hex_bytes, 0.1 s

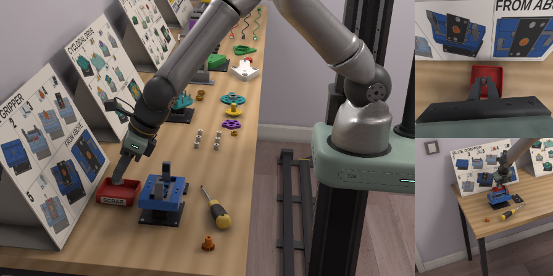R -180 701 1367, -43 90 0, 1 0 100, 14. Camera 765, 2 40 92, 100 -4 0

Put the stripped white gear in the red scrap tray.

7D480085D800800800FFE
